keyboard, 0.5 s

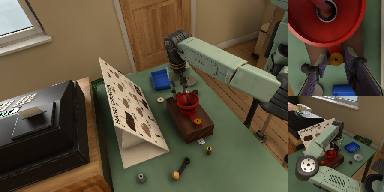R 59 564 581, 0 100 0, -99 0 -11, 34. Base. Camera 672, -12 69 72, 98 17 0

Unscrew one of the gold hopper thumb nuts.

> w1 e50
